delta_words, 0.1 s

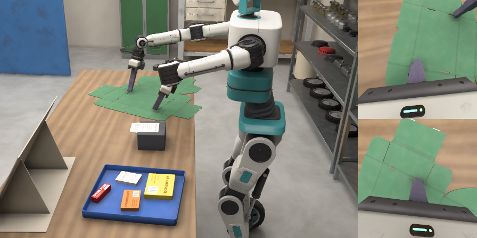R -245 850 2034, -24 96 -13, 17 17 97, 0. L -99 848 1813, -40 89 23, 17 -17 97, 0. Base. Camera 868, 1 45 89, 100 -2 0

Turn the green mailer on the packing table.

R left 4 down 9 near 8 tipaway 0 open 1 L right 35 down 9 away 20 tipright 1 B500500500
